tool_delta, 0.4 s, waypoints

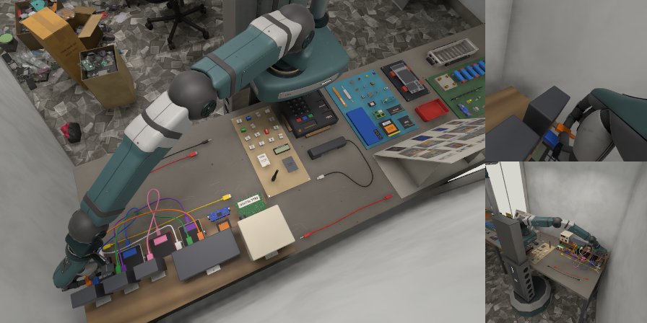R -389 749 -44, 8 97 -24, -87 -5 -50, 1, tips 18 34 106, 19 55 108, 7 45 62. Base. Camera 1690, 3 93 38, 100 -3 0

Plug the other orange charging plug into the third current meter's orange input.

R503500501500500500499t503521488i505481486m500500500
